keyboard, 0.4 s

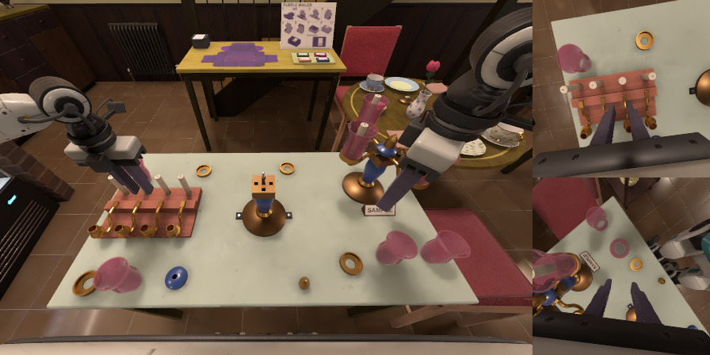R 254 325 223, 0 100 0, -71 0 -71, 45. L -339 421 314, 0 100 4, 100 0 1, 27. Base. Head 0 50. Camera 551, 0 77 64, 100 0 0

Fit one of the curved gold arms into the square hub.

L> a51 f30 w2 k2
